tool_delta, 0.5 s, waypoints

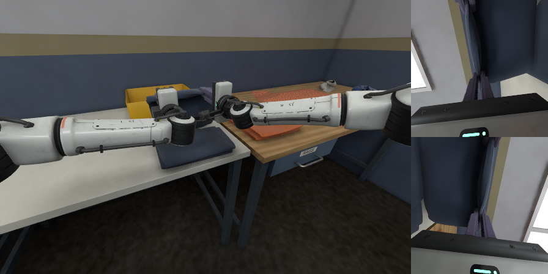R -8 168 621, -43 0 90, 0 -100 0, 9. L -164 169 540, -43 0 91, 0 100 0, 9. Base. Head -9 32. Camera 375, 0 52 85, 100 0 0

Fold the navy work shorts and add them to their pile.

R499500500500500500496 L499499500500500500496 B500500500 E500500
